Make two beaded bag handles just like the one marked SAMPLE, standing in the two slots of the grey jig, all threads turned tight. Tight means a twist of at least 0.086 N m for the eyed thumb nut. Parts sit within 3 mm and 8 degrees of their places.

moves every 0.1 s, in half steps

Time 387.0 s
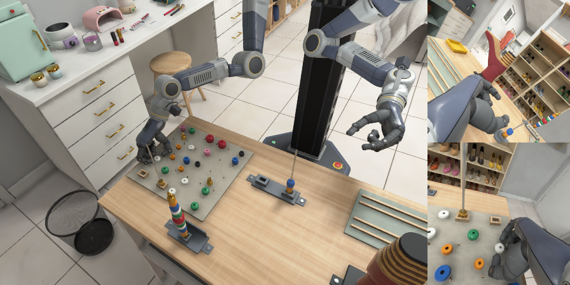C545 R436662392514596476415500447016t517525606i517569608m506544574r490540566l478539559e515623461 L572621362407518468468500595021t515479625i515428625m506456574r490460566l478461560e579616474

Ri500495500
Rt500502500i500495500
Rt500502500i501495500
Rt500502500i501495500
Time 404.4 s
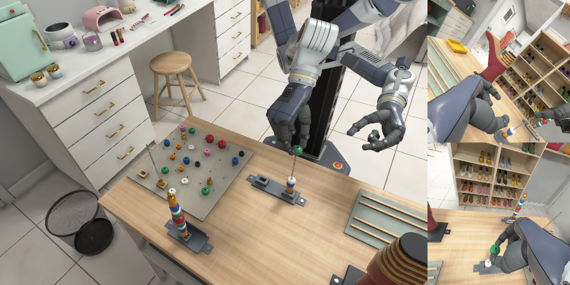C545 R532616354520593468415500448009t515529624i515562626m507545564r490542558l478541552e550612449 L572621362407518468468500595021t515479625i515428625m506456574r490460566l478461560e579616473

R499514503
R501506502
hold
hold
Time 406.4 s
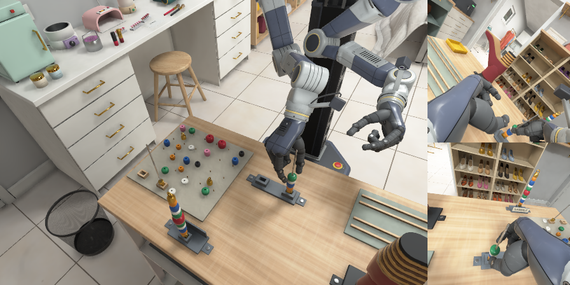C545 R532640354520593468415500448019t515523624i515570626m507544567r490542559l478540554e548620458 L572621362407518468468500595021t515479625i515428625m506456574r490460566l478461560e579616473

Rl500500503
Rm499501505r500499505
Rm499500505r500500502l501500502
Rm500499503r500500502
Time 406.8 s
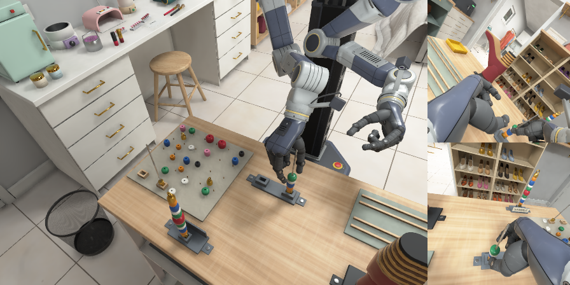C545 R532640354520593468415500448020t515522624i515572626m506543572r490540565l478540558e548620458 L572621362407518468468500595021t515479625i515428625m506456574r490460566l478461560e579616473

Ri500499500m500500502
Rl500499501
R498498505
R490492519
R480486536
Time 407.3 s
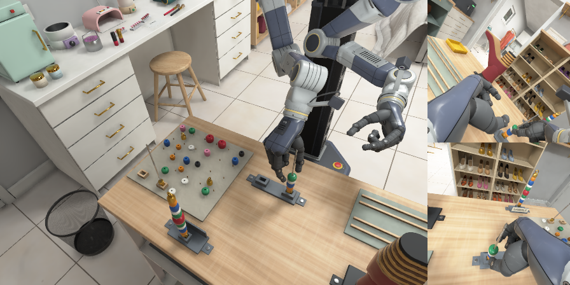C545 R531639355520593468415500448020t515522624i515572626m506543574r490540566l478539559e548621459 L572621362407518468468500595021t515479625i515428625m506456574r490460566l478461560e579616473

R467484552
R455488564t500497500i500503500
R444498570
R439508572
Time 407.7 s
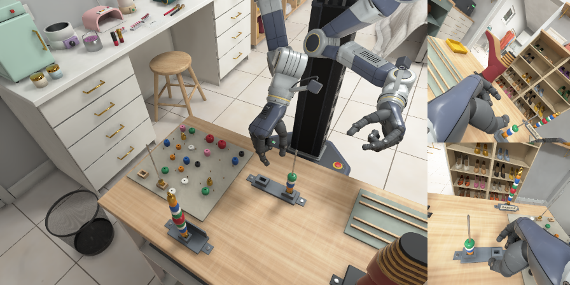C545 R522637368520593468415500448023t515520624i515574626m506543574r490540566l478539559e544627468 L572621362407518468468500595021t515479625i515428625m506456574r490460566l478461560e579616473

R438512571
R436512571
R436512571
R436512571
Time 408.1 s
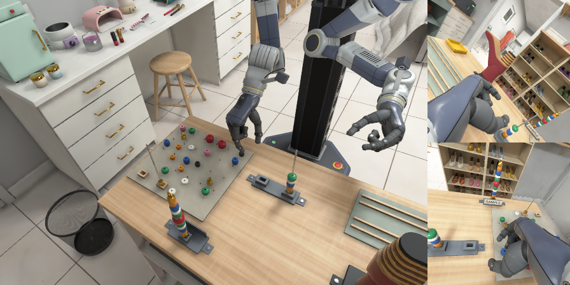C545 R507640384520593468415500448024t515519624i515574626m506543574r490540566l478539559e538632480 L572621362407518468468500595021t515479625i515428625m506456574r490460566l478461560e579616473

R438512571
R438514571
R441518567
R449526560
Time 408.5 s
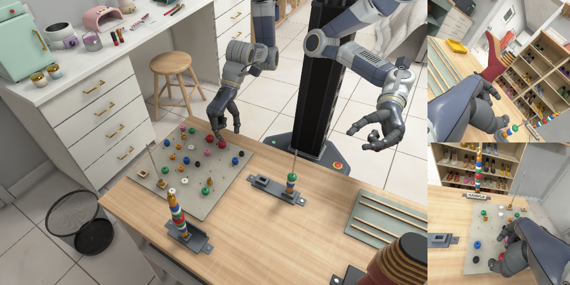C545 R493643399520593468415500448024t515519624i515574626m506543574r490540566l478539559e534635492 L572621362407518468468500595021t515479625i515428625m506456574r490460566l478461560e579616473

R469532536
R489532515
R499522503
hold
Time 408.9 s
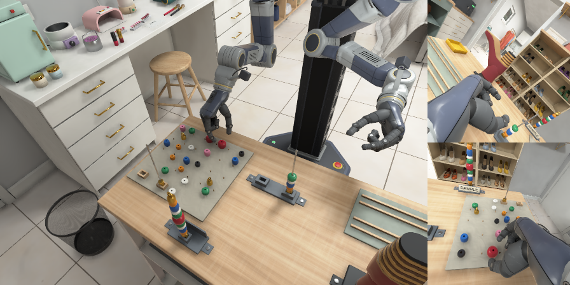C545 R488650404520593468415500448024t515519624i515574626m506543574r490540566l478539559e533635498 L572621362407518468468500595021t515479625i515428625m506456574r490460566l478461560e579616473

hold
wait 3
R502498499
hold
hold
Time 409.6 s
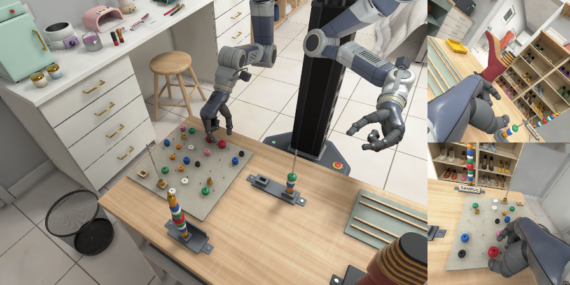C545 R489650403520593468415500448024t515519624i515574626m506543574r490540566l478539559e533635498 L572621362407518468468500595021t515479625i515428625m506456574r490460566l478461560e579616473

hold
R501514497
R498530494
R498532496
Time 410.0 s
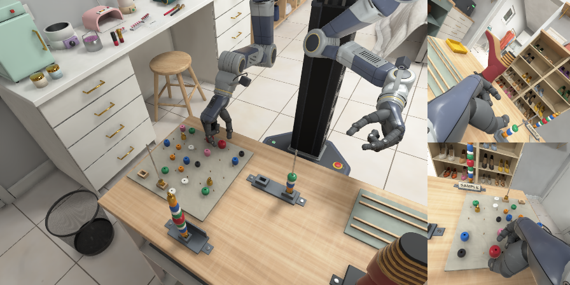C545 R488654402520593468415500448024t515519624i515574626m506543574r490540566l478539559e533635498 L572621362407518468468500595021t515479625i515428625m506456574r490460566l478461560e579616473

R500528500
R503516501
hold
hold
Rt501505500i500495500
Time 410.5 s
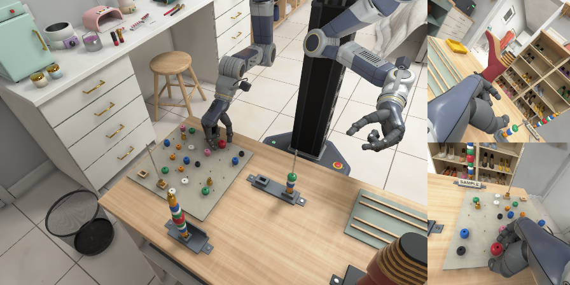C545 R488657402520593468415500448024t515519624i515574626m506543574r490540566l478539559e533635500 L572621362407518468468500595021t515479625i515428625m506456574r490460566l478461560e579616473

Ri500494500
Rt500505500i499494500
Rt500504500i500494500
Rt500504500i500494500
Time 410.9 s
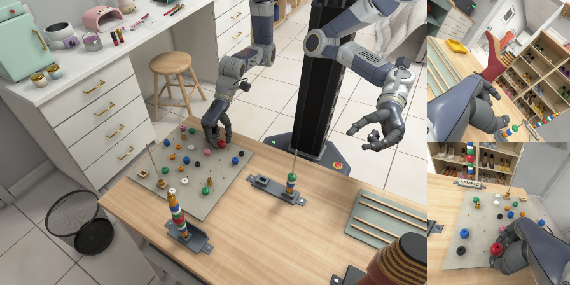C545 R488657402520593468415500448015t515525624i515568626m506543574r490540566l478539559e533635500 L572621362407518468468500595021t515479625i515428625m506456574r490460566l478461560e579616473

Rt500504500i501493500
Rt500501500
Rt500503499i500494498m500500499r500500499l501500500
Rt500507498i500492497m500500497r500500497l501501498
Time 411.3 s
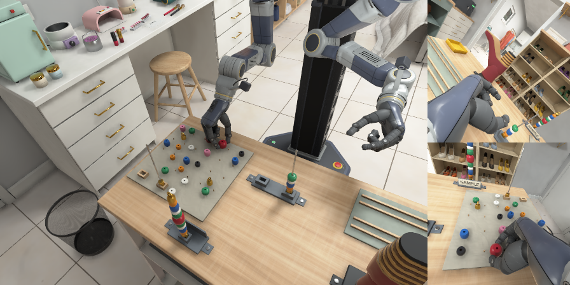C545 R488657402520593468415500448013t515526625i516564626m506543574r490540566l478539559e533635500 L572621362407518468468500595021t515479625i515428625m506456574r490460566l478461560e579616473

Rt501508498i501494498
Rt501510498i501493498m500500497r500500497l501500497
Rm500500497r500500497l500500498
Rt500508498m500500497l500500498
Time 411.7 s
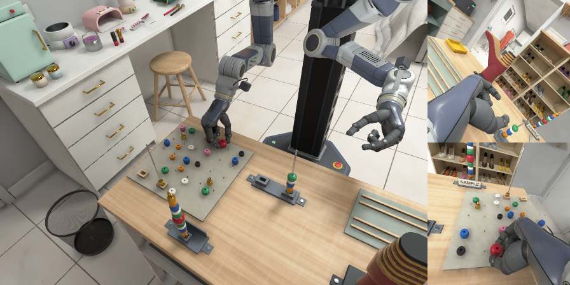C545 R488657402520593468415500448012t515527624i515563625m506544570r490540562l479540556e533635500 L572621362407518468468500595021t515479625i515428625m506456574r490460566l478461560e579616473

R501496502m500500497r500500497l500500498
R501476502
R502452499m500500497r500501497l501501498
R513430488
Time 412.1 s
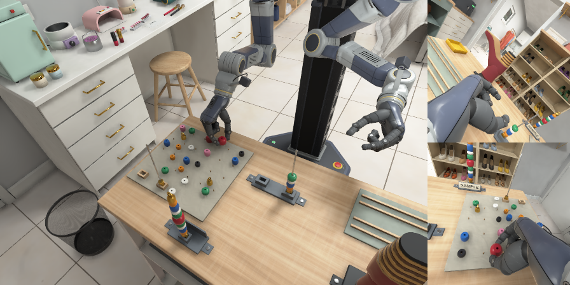C545 R488652402520593468415500448012t515527624i515563625m506544567r490540559l479540554e533635498 L572621362407518468468500595021t515479625i515428625m506456574r490460566l478461560e579616473

R526416474
R543424457e517490424
R557438442m500501499r500501499l500500499
R563444438
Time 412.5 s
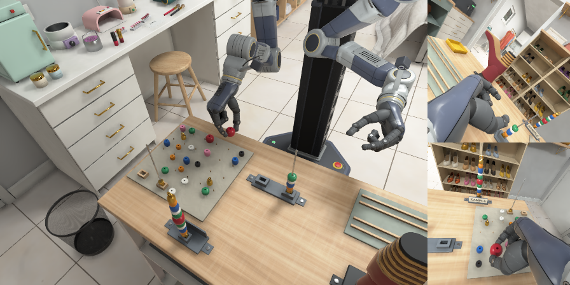C545 R497636393520593468415500448012t515527624i515563625m506544565r490541558l479541553e536633483 L572621362407518468468500595021t515479625i515428625m506456574r490460566l478461560e579616473

R561444437
R561446437
R563446438
R563446438
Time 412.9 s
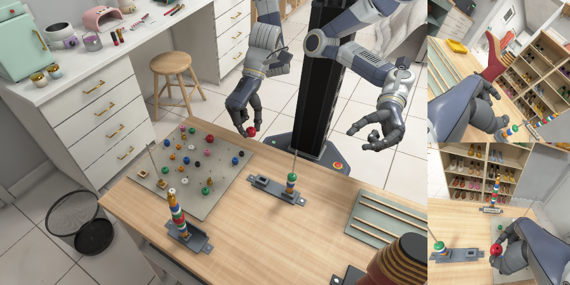C545 R511624379520593468415500448012t515527624i515563625m506545565r490542557l479541552e542627467 L572621362407518468468500595021t515479625i515428625m506456574r490460566l478461560e579616474

R561446438
R561446438
R561448437498498501500
R552462442
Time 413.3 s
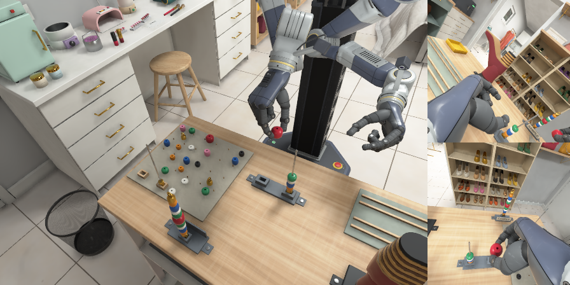C545 R525612364519593468415500447012t515527624i515563625m506545565r490542557l479541552e547617453 L572621362407518468468500595021t515479625i515428625m506456574r490460566l478461560e579616474

R544480448
R532494457
R523502467
R512504482
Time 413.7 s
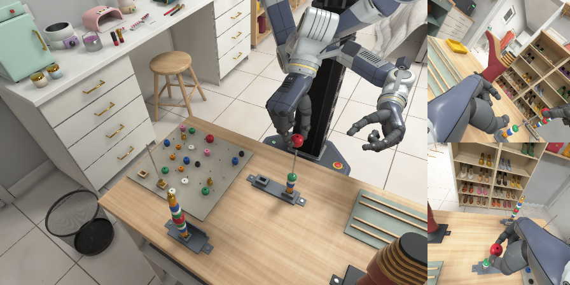C545 R533610354519593468415500447012t515527624i515563625m506545565r490542557l479541552e550611447 L572621362407518468468500595021t515479625i515428625m506456574r490460566l478461560e579616474

hold
hold
hold
hold
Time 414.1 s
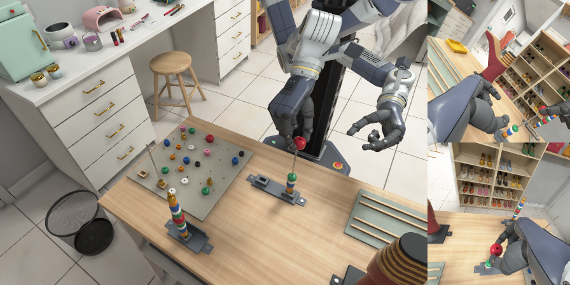C545 R533611353520593468415500447012t515527624i515563625m506545565r490542557l479541552e550610447 L572621362407518468468500595021t515479625i515428625m506456574r490460566l478461560e579616474

hold
hold
R498498505
hold
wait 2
